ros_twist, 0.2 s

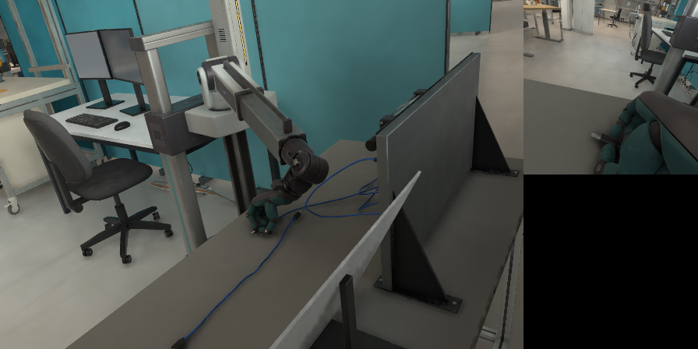R 645 -439 -4, -3 -47 -88, -100 6 0, 0, tips 18 34 104, 19 58 104, 6 36 86, -9 32 79, -18 32 70. Base. Camera 1387 -1028 592, -69 59 -42, 69 70 -15

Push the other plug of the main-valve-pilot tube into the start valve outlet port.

twist: {linear: {x: 0.004, y: -0.001, z: -0.004}, angular: {x: 0.00, y: 0.00, z: 0.00}}
gripper: {position: 0.000}
thumb: {thumb_x: 0.006, thumb_y: 0.006, thumb_z: -0.012}
index: {index_x: 0.006, index_y: -0.004, index_z: -0.013}
middle: {middle_x: 0.001, middle_y: -0.007, middle_z: -0.007}
ring: {ring_x: -0.001, ring_y: -0.001, ring_z: -0.008}
little: {little_x: -0.001, little_y: -0.002, little_z: -0.011}
cmd_vel: {linear: {x: 0.000, y: 0.000}, angular: {z: 0.00}}
